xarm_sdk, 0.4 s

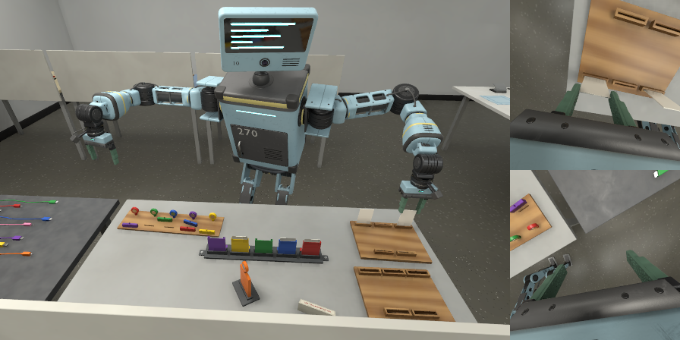R 407 -603 197, 0 0 -100, 1 -100 0, 110. L 187 654 105, 4 1 -100, 27 -96 0, 53. Base. Camera 1147 351 816, -79 -28 -55, -34 94 1
right.set_servo_cartesian([407.3, -602.6, 197.4, 179.9, -0.2, 0.6])
right.set_gripper_position(850)
left.set_servo_cartesian([186.9, 654.2, 105.1, -179.9, -2.2, 15.4])
left.set_gripper_position(412)
base.move(0.0, 0.0, 0.0)

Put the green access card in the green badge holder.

right.set_servo_cartesian([407.2, -602.8, 197.4, 179.9, -0.2, 0.6])
left.set_servo_cartesian([216.0, 610.0, 144.0, -179.9, -2.2, 15.4])
left.set_gripper_position(381)
base.move(-0.1, 0.0, 0.0)
